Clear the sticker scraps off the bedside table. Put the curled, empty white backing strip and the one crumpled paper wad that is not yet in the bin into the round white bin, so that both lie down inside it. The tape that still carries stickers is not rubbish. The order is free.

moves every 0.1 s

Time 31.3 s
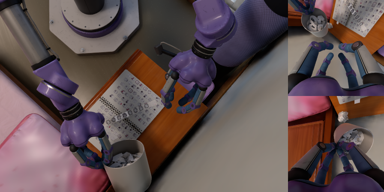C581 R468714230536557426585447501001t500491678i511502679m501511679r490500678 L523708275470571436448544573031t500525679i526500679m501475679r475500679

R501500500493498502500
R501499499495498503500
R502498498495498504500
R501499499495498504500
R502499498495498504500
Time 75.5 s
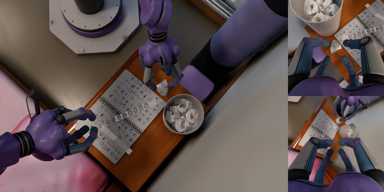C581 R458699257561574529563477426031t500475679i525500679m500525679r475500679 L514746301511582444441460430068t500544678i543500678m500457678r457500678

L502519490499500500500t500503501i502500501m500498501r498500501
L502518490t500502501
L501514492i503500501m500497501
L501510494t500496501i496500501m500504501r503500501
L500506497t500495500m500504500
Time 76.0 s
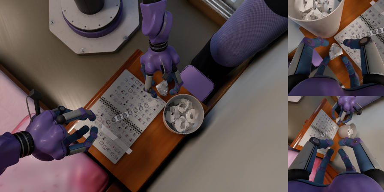C581 R458699257561574529563477426031t500475679i525500679m500525679r475500679 L515754296511582443441459430070t500545679i544500679m500456679r456500679

L500503498t500494500i495500500m500505500r505500500
Lt500494500i494500500m500505500r505500500
L500500500t500494500i494500500m500505500r505500500
Lt500494500i494500500m500505500r505500500
Lt500494500i494500500m500505500r505500500
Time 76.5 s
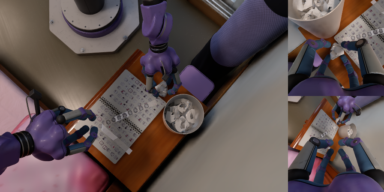C581 R458699257561574529563477426031t500475679i525500679m500525679r475500679 L515755296511582443441459430053t500535679i535500679m500463679r463500679

Lt500500499i494500500m501500500r505500500
Li497500500m500499500r505500500
Li499500499r505500500
Lt500499500i496500498m500502499r502500499
Lt500495499i492500497m500507498r505500497
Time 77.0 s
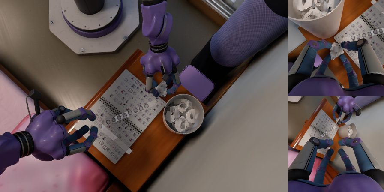C581 R458699257561574529563477426031t500475679i525500679m500525679r475500679 L515755296511582443441459430052t500535679i532500679m500464679r469500679

Lt500492497i488500495m500511496r509500495
Lt500492497i487500495m500512496r511500495
hold
Li488501495
Lm501510496
Lr510499496
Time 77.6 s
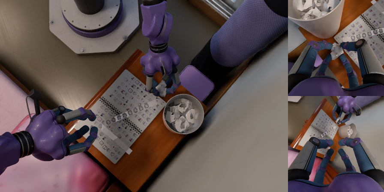C581 R458699257561574529563477426031t500475679i525500679m500525679r475500679 L515755296511582443441459430046t500533678i529500678m499467678r471501678

hold
hold
L500495500
L500488501501500501500
L499477503
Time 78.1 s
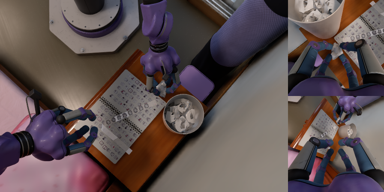C581 R458699257561573529563477426031t500475679i525500679m500525679r475500679 L515753296510582444441459430041t500531678i527499678m501471677r472500677

L499467504502499501500i491502496m498505498
L500460504502499501500
L501455502502500502500
L501452501502501504500
L503449497501501505500i493503496m497504498r508500496
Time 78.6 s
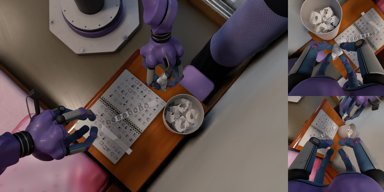C581 R458699257561573530563477426031t500475679i525500679m500525679r475500679 L515731298507584446443460429040t500531678i526499677m501471677r472501677

L509456485502500503500t500495497
L516465472504499501500i493504497
L521480460505497498500r508499497
L524493456504496496500t500495498
L523501456503496497500
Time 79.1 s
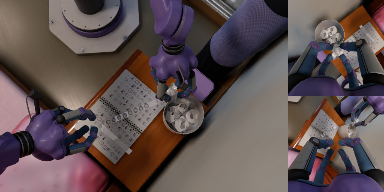C581 R458699257561574529563477426031t500475679i525500679m500525679r475500679 L523717283509587452445464425039t500531677i525499677m500472676r472501677

L522502459503498499500
L518505469502499499500
L513510479i494505498m497503499
L506516490
L503519495500500500500
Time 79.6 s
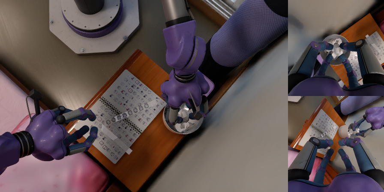C581 R458699257561574529563477426031t500475679i525500679m500525679r475500679 L531721269511588454446467422039t500531677i525500677m500472676r473501677

L500519499
L500514500
L500508501
L500503500
hold
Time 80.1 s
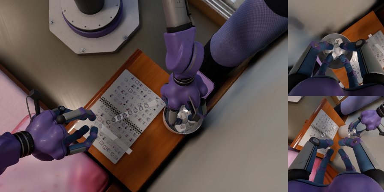C581 R458699257561574529563477426031t500475679i525500679m500525679r475500679 L531727268511588454447467422039t500531677i525500677m500472676r473501677

Lt500494497i495505497m497502499r508499496
hold
Lt500497499i497503499m498501500r505499498
Lt500500501i499500500m500501500r501500500
Lt500502500i502500500m500498500r498500500
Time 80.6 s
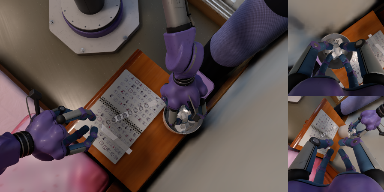C581 R458699257561574529563477426031t500475679i525500679m500525679r475500679 L531727268511588455447467422040t500531677i526500678m500471677r473501677

Lt500504500i504500500m500496500r496500500
Lt500505500i505500500m500495500r495500500
Lm500497500
Li508500501m500496501r494500501
Lt500501501i507500501m500496501r495499501
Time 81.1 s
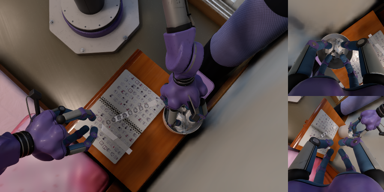C581 R458699257561574529563477426031t500475679i525500679m500525679r475500679 L531727268511588455447467422051t500537678i532499678m500466677r466501678

Lt500501501i506501501r496499501
Lm500497501
Lt500501500i502500500r498499500
Lr497499501
L500497501
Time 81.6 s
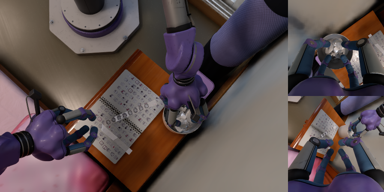C581 R458699257561574529563477426031t500475679i525500679m500525679r475500679 L531727268511588455447467422056t500538678i538500679m500462678r463500678

L500491502499500500500
L499484504
L499477506498500500500r500500499
L500474510497500499500
L501476521497500499500
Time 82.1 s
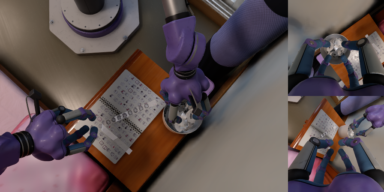C581 R458699257561573530563477426031t500475679i525500679m500525679r475500679 L531718271511587452446465423056t500538678i539500679m500462678r461500678

L502480531497500499500
L504484542497500499500
L505486550496500499500
L506488552496500500500
L505489548496500500500
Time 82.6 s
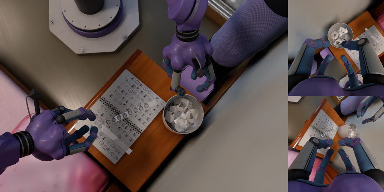C581 R458699257561573530563477426031t500475679i525500679m500525679r475500679 L533709293513584447446461426056t500538678i539500679m500462678r461500678

L504491536497500499500
L502495524
L501498511
L501500504
hold
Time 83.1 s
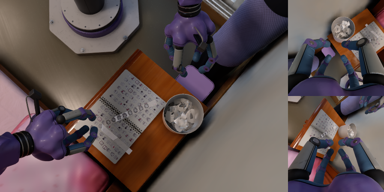C581 R458699257561573529563477426031t500475679i525500679m500525679r475500679 L534706304513582445445459427056t500538678i539500679m500462678r461500678

hold
hold
hold
hold
hold
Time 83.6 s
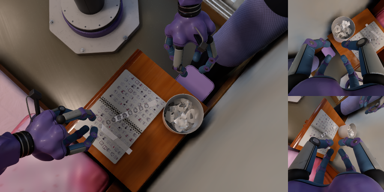C581 R458699257561574529563477426031t500475679i525500679m500525679r475500679 L534706304513582445445460427056t500538678i539500679m500462678r461500678

hold
hold
hold
hold
hold
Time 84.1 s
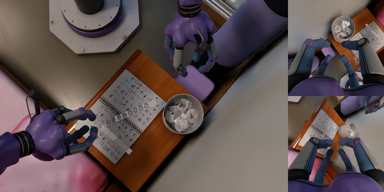C581 R458699257561574529563477426031t500475679i525500679m500525679r475500679 L534706304513582445445460427056t500538678i539500679m500462678r461500678

done
